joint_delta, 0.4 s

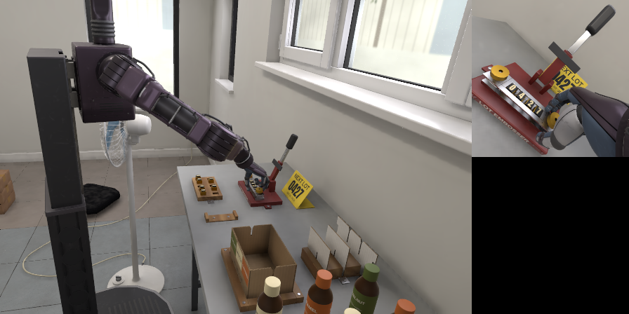R joints 54 45 -87 98 22 -64 85, 517 -184 58, 0 0 -100, 97 -24 0, 39, tips 12 15 105, 20 63 105, 7 70 107, -8 34 56, -18 33 50. Torso joints 807. Base. Camera -94 -1102 612, 46 81 -37, 88 -47 6

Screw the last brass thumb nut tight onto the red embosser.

R497520503502503516491497t500500500i500499500m499494499r500500500l500500499
